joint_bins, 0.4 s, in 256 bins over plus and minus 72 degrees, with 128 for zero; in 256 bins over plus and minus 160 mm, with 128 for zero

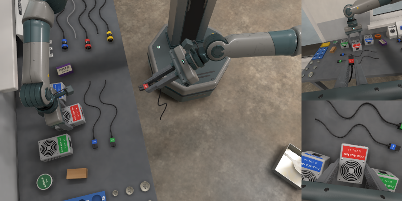R joints 66 82 -74 74 -89 82 -105, 487 -732 23, -1 4 -100, 99 12 0, 74. L joints 87 -6 -96 96 -131 30 38, 489 -399 172, 12 -87 -48, -99 -10 -7, 17. Torso joints 626. Camera 824 -468 956, -34 8 -94, 22 97 0

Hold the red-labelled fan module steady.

131 129 130 130 127 134 129 128 128 128 128 128 128 128 128 0 128
